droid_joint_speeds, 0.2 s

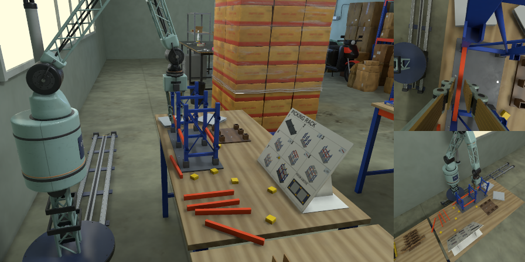R joints -1 35 126 0 19 -84, 634 12 131, 0 0 -100, 100 -9 0, 24. Torso joints 221. Base. Camera 294 -1469 658, 28 89 -37, 96 -29 1

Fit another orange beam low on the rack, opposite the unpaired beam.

[0.02, -0.14, 0.02, 0.00, 0.13, 0.02, 0.86, 0.000, 0.000, 0.000, 0.00]
